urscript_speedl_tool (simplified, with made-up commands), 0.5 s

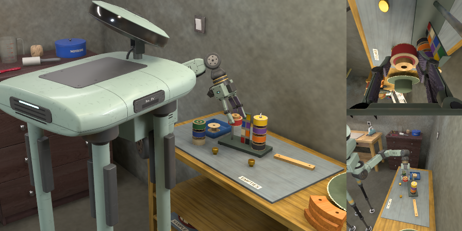R 252 692 1716, 38 87 -32, 64 0 76, 55. Base. Camera 866, 0 37 93, 100 0 0

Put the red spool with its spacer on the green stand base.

speedl(in_tool([0.031, 0.129, -0.146, 0.01, -0.01, 0.00]), a=5)
rq_move(143)
set_base([0.000, 0.000, 0.000])
